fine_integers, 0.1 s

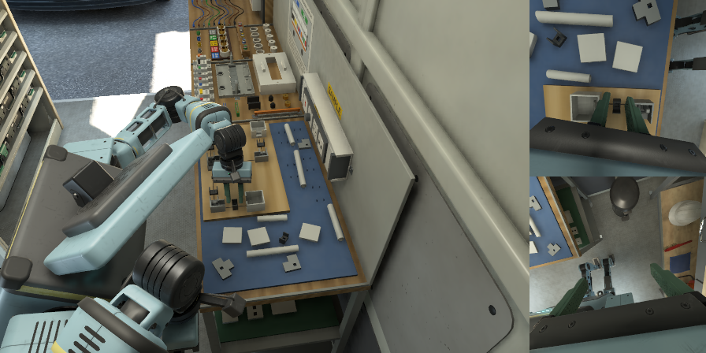R 331 -278 339, 0 0 -100, 0 -100 0, 110. L 437 233 94, 0 -22 -98, -99 16 -4, 27. Base. Camera 417 -559 1009, 10 69 -72, 99 -13 1
33071,-27817,33913,31411,1,-2,11000,43717,23274,9359,19256,-22832,2561,2716,0,0,0

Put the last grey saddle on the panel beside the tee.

33052,-27826,33927,31419,5,-1,11000,47443,20176,9273,17989,-24468,2023,2716,-4,16,1
